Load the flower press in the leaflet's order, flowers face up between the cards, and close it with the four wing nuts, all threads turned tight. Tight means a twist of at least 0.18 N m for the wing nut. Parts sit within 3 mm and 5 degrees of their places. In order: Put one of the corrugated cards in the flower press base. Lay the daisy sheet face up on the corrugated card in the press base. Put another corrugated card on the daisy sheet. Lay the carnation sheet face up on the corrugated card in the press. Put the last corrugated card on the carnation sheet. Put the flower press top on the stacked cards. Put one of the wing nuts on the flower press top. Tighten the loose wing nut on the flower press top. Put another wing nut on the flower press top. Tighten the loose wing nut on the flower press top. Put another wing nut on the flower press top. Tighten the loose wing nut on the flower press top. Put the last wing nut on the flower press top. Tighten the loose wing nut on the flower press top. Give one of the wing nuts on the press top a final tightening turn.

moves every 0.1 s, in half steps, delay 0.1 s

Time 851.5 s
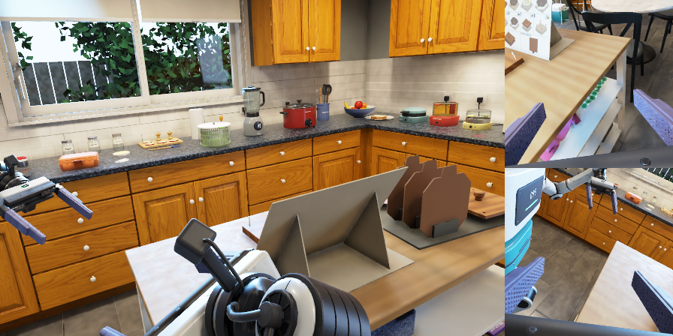C515 R462566345437538568566479572128e475596258 L375587451580550467460503408128e281606437

hold
R500496500 L500496500
R500486500e500486500 L500486500e500486500
R500472500e500472500 L500472500e499472498
R500460500e500460500 L500460500e500460500
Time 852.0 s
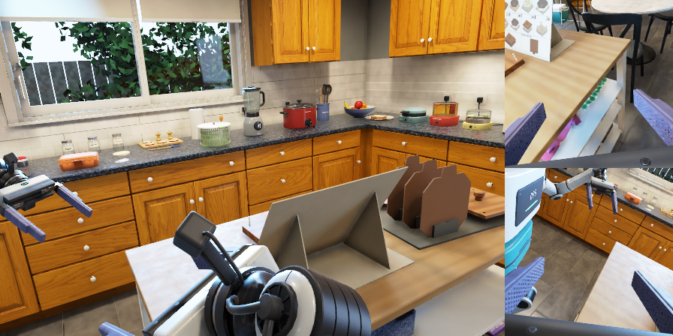C515 R462563345437538568566479572128e475595258 L375585451580550467460503408128e281604438

R500452500e502450499 L500452500e499452503
R500452500e502450499 L500452500e499452503
R500454500e502454499 L500454500e501456502
R500458500e500458500 L500458500e500460500
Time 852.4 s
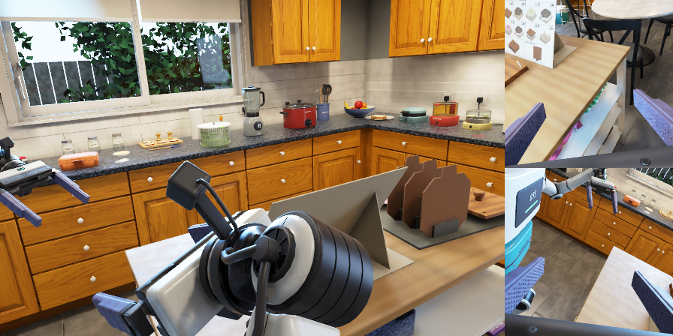C515 R462552345437538568566479572128e475582258 L375573451580550467460503408128e281592438

R500460500e500460500 L500460500e500460500
R500462500e500462500 L500460500e500462500
R500462500e500462500 L500462500e500462500
R500464500e500464500 L500464500e499464498
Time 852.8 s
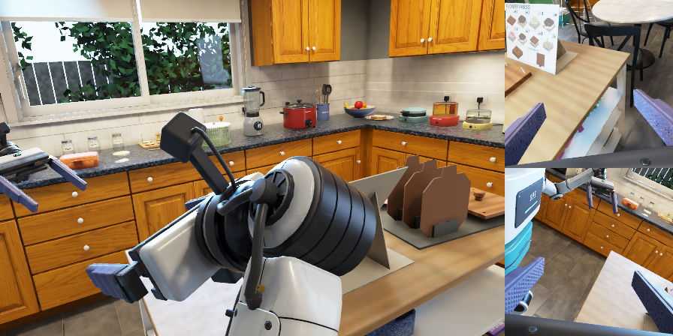C515 R462543345437538568566479572128e475573258 L375565451580550467460503408128e281583438

R500464500e501464502 L500464500e500464500
R500464500e501466502 L500466500e502466499
R500464500e498464501 L500464500e502464499
R500470500e497470502 L500468500e500466496
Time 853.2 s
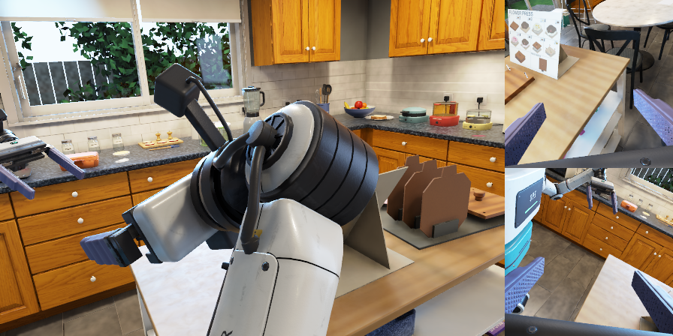C515 R462535345437538568566479572128e475565258 L375557451580550467460503408128e281575438

R500482500e498482504 L500480500e500478496
R500494500
hold
L500500500
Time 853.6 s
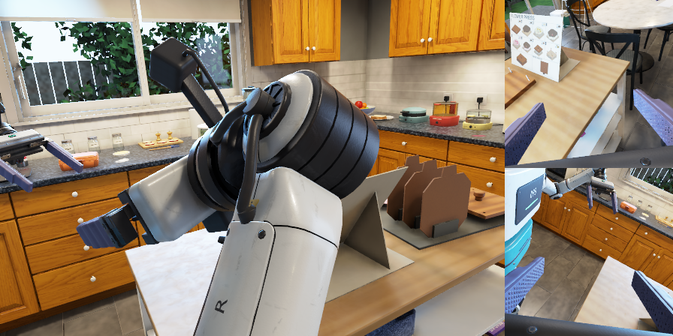C515 R462533345437538568566479572128e475563258 L375554451580550467460503408128e281573437

hold
hold
B500500501
B500500507
B501500515
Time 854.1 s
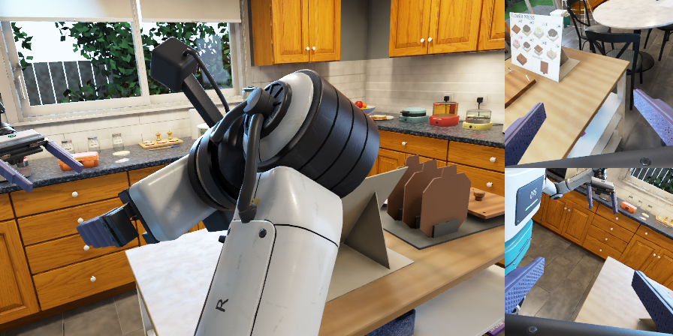C515 R462533345437538568566479572128e475563258 L375554451580550467460503408128e281573437

B502500524
R499500503 L498500501 B502500533
B503500542
B503500549
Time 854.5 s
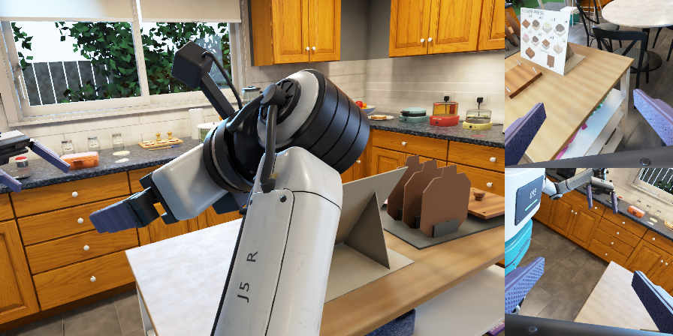C515 R461533357431538561558479579128e482563272 L363554453583550475470503405128e271573429

B504500555
B504500562
B504501568
L497500499 B504501572
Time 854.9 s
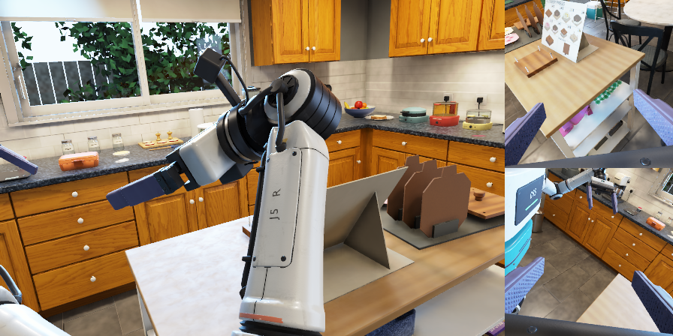C515 R455533377420538547542479588128e492563297 L341554453586550491488503401128e255573412

R498498501 B505500575
B505500578
R501500502 B505500580
B505500580
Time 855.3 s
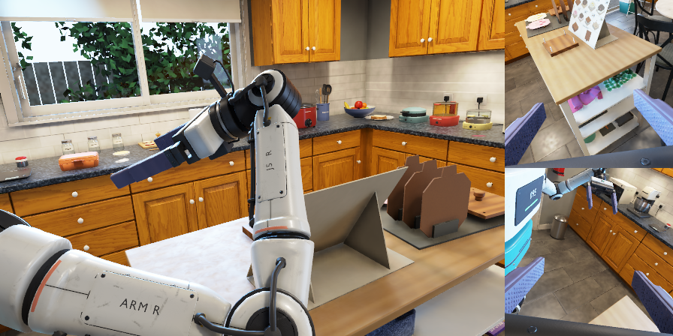C515 R442533400411538527520479596128e497562331 L313554447586550512512503401128e239573387

B505501580
B505501579
B505500577
B505500573
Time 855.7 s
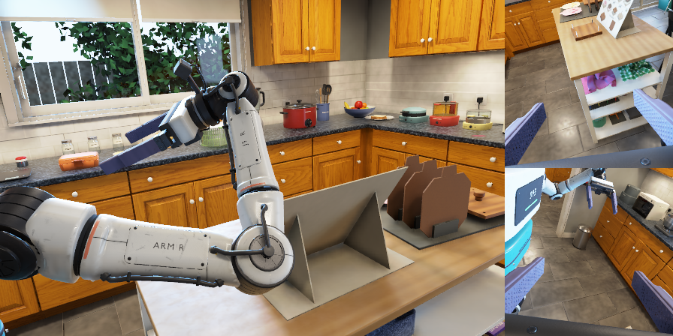C515 R426533418408538507499479598128e496562358 L290554436581550530533503406128e232573365

B504500568
B504500563
B504500557
R502500499 B503500551
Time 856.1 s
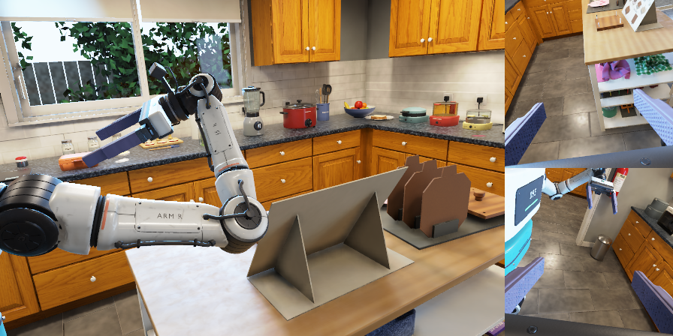C515 R406533432408538486477479595128e485562394 L269554419572550548553503416128e228573334

L501500502 B503500543
B502500535
L501500502 B502501527
B501501518
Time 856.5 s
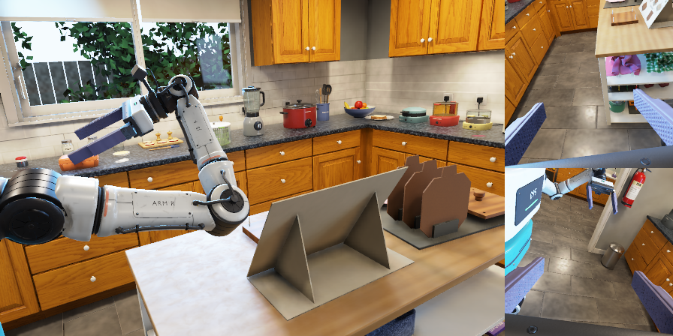C515 R395533438411538476467479592128e478563409 L260554410567550555563503422128e229573320

R502500499 L501500502 B501500509
B502499502
B508500500
B516500500
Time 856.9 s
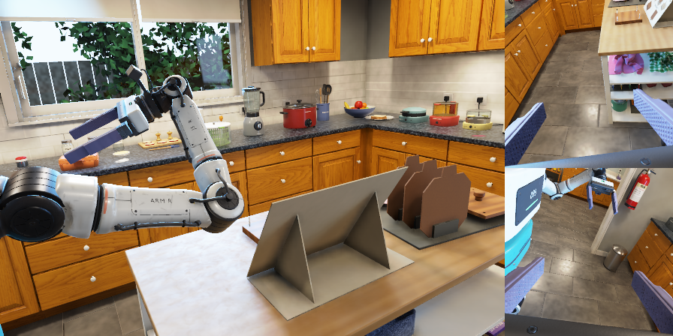C515 R393533439411538475465479591128e477563411 L259554409566550556564503423128e229572319

B524500500
B531500500
B539500500
B545500500
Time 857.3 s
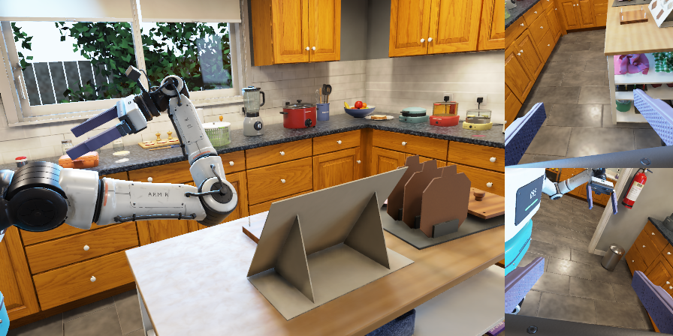C515 R389533449411538475466479591128e473563420 L255554419566550556564503423128e226572328

B551500499
B556500499
B560500500
B564500500
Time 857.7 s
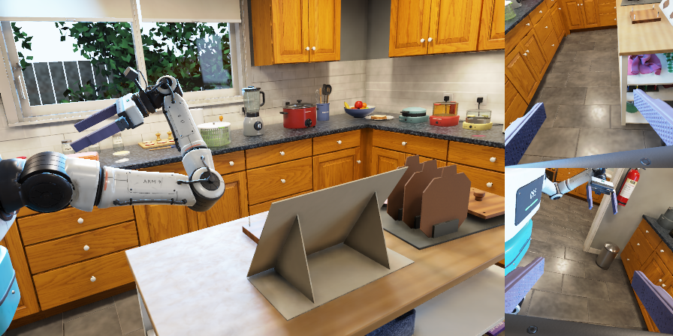C515 R380533471411538475466479592128e465563440 L246554441566550556564503423128e217572348

B567500500
B569500500
B570500500
B570500499
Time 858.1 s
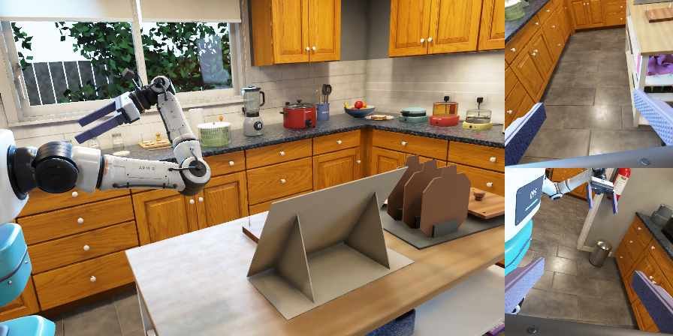C515 R369533499411538475466479592128e454563467 L235554469566550556564503423128e206572376

B569500499
B567500500
B565500500
B562500500
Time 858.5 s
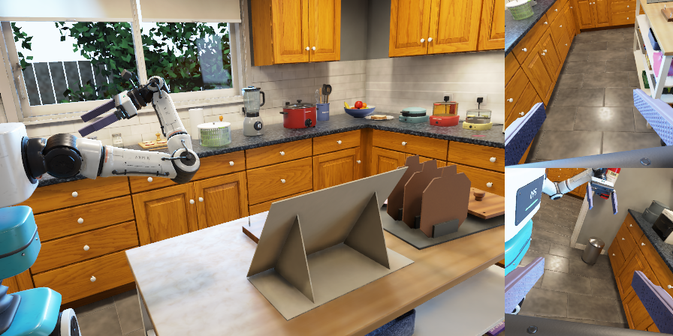C515 R357533530411538475466479592128e440563502 L223554501566550556563503423128e192572411

B558500500
B552500500
B546500499
B540500499
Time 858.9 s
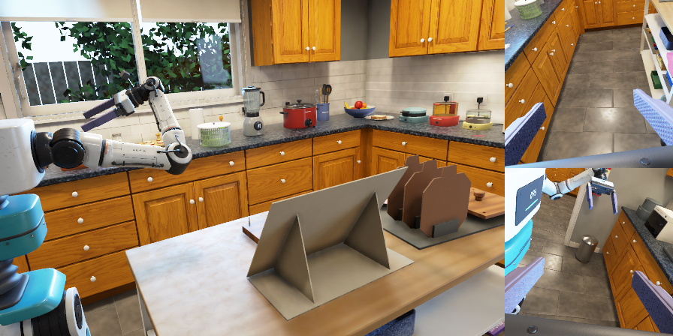C515 R349533550411538475466479592128e433563520 L215554521566550556563503423128e185572428

B534500500
B527500500
B519500500
B511500500
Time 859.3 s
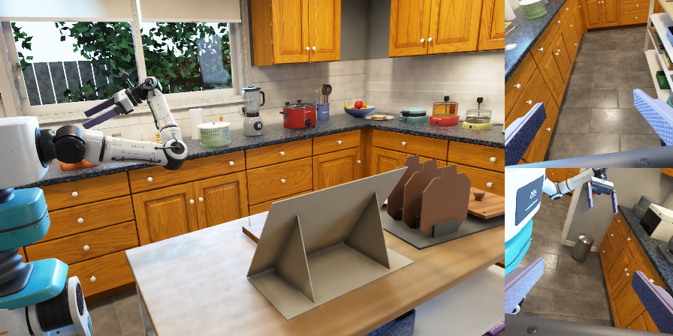C515 R343533563411538475466479592128e427563534 L209554534566550556563503423128e179572443

hold
B503500495
B507500488
B512500480
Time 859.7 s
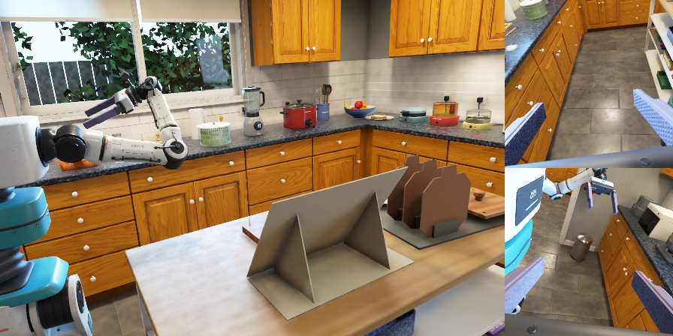C515 R344532564410538476467479592128e426563536 L209554537566550555563503422128e178572446

R500502504 L500502504 B517499473
B521499466
B525499459
B529499452
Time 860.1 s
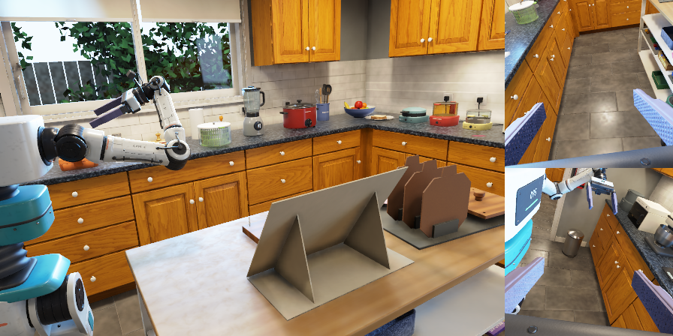C515 R352533569408538486477479595128e431563532 L215554556572550548554503416128e174572471

B533499446
L501500502 B536498441
L501500502 B539498436
R503500501 B541497432
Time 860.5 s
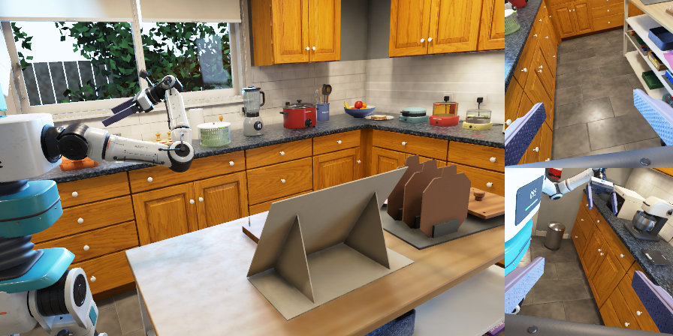C515 R365533575407538503494479598128e436563524 L228554587579550534538503407128e172572510

L501500502 B543497428
R502500499 B545497424
B547497421
B549496419
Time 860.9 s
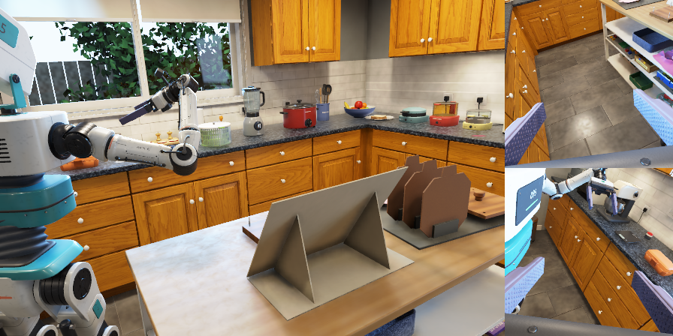C515 R381533579410538521514479597128e440563516 L249554617585550517518503402128e177572547

B549496418
B549496418
R501500497500500500500 B549496418
B549496419
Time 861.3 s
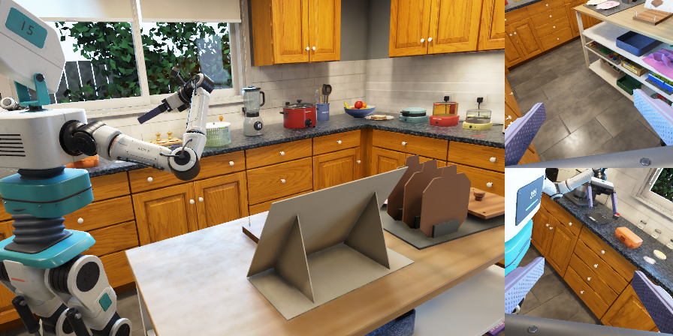C515 R404532578420538546541479589128e443563499 L289554652586550493490503401128e203572610

B548497420
B547497422
R500500500 B545497425
B543497429
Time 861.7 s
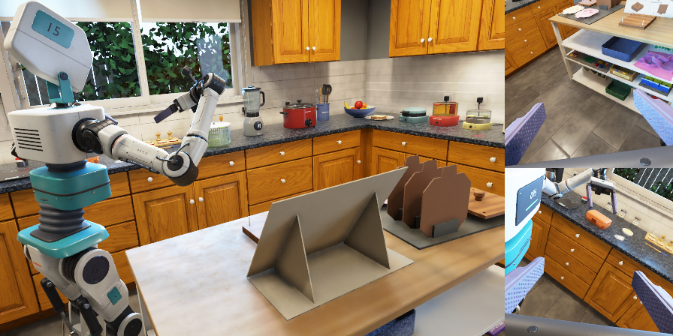C515 R423533572433538564561479576128e442563487 L329554672582550472466503406128e236572652

R500500500 B540498433
B537498438
B534498443
B531498449
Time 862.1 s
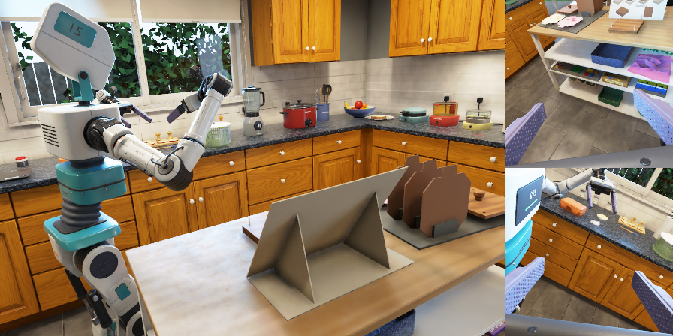C515 R437533565447538576575479563128e439563477 L364554681575550457449503414128e269572679

B528499455
B523499461
R498500501 B519500468
L497500499 B515500475
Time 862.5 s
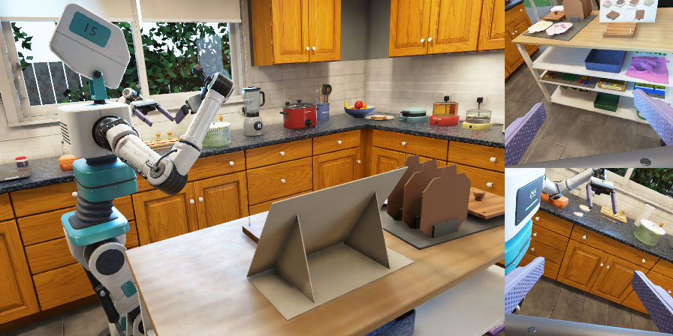C515 R444533559455538581581479554128e436563472 L385554682570550449440503420128e287572690

B510500483
R499500503 L497500502 B506500490
hold
hold
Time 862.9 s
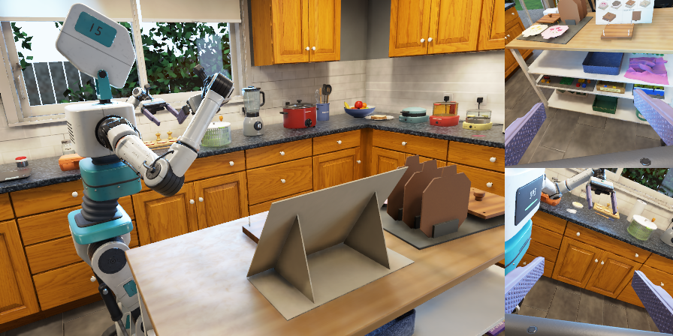C515 R447533557459538583584479551128e435563470 L393554683567550446436503423128e299572696

hold
hold
L502500499
hold
hold
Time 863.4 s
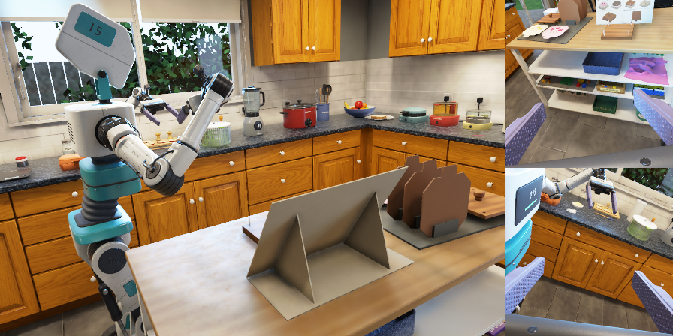C515 R447533557459538583584479551128e435563470 L393554683567550446436503423128e298572696

hold
B502500500
B505500500
B510500500
B514500500
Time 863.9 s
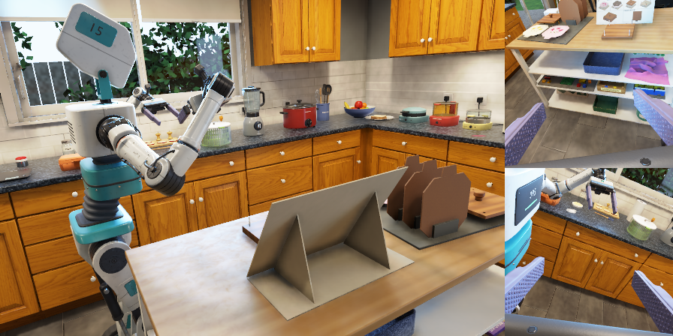C515 R449533558459538583584479551128e437563471 L394554684567550446436503423128e300572697

B519500500
B523500500
B527500500
B531500499
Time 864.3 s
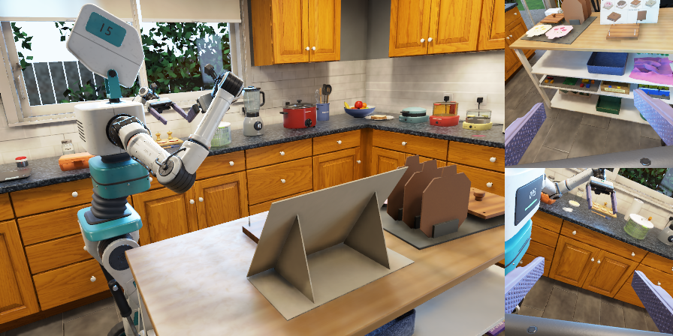C515 R457533563459538583584479551128e445563476 L403554689567550446436503423128e308572702

B535500499
B539500500
B543500500
B546500500
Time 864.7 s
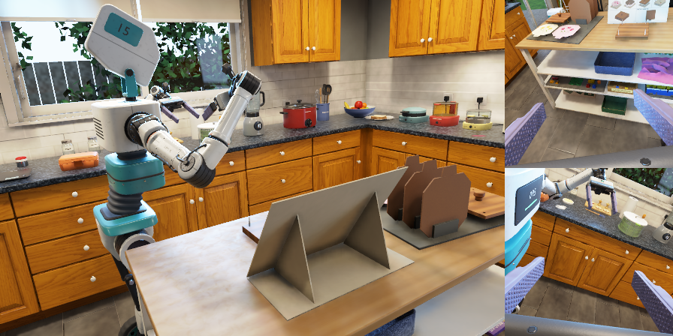C515 R471533572459538583584479551128e459563485 L417554698567550446436503423128e323572711

B549500499
B552500499
B556500500
B559500500
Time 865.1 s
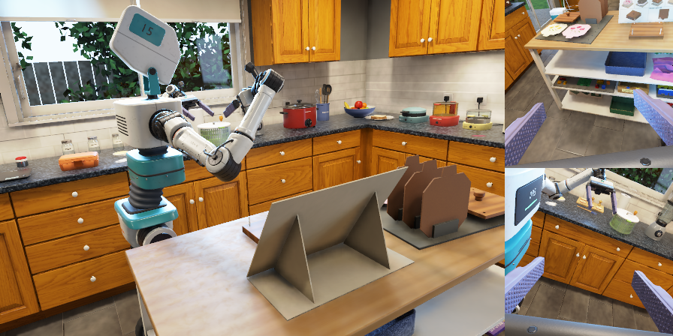C515 R491533584459538583584479550128e478563497 L437554710567550446436503423128e343572724

B561500499
B563500499
B566500500
B568500500
